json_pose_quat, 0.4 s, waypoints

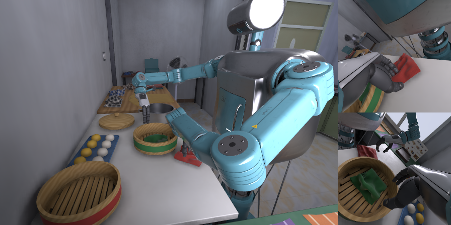R 478 -224 922, 0 5 -100, -10 99 5, 58, tips 15 10 124, 21 83 126, 4 83 125. L 307 0 851, 0 -1 -100, 55 83 -1, 32, tips 15 -23 124, 21 -70 125, 4 -70 125. Base. Camera 510 601 1274, -18 -92 -36, -98 18 3
{"right": {"position": [0.478, -0.224, 0.922], "rotation": [0.001, -0.049, 0.999, 0.025], "gripper": 0.058, "thumb": [0.015, 0.010, 0.124], "index": [0.021, 0.083, 0.126], "middle": [0.004, 0.083, 0.125]}, "left": {"position": [0.307, 0.000, 0.851], "rotation": [0.001, -0.290, -0.957, 0.004], "gripper": 0.032, "thumb": [0.015, -0.023, 0.124], "index": [0.021, -0.070, 0.125], "middle": [0.004, -0.070, 0.125]}, "base": [0.000, 0.000, 0.000]}

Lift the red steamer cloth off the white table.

{"right": {"rotation": [0.001, -0.050, 0.998, 0.025], "gripper": 0.059, "index": [0.021, 0.083, 0.125], "middle": [0.004, 0.084, 0.125]}, "left": {"position": [0.304, -0.013, 0.820], "rotation": [0.015, -0.290, -0.956, 0.050], "index": [0.021, -0.071, 0.125]}}
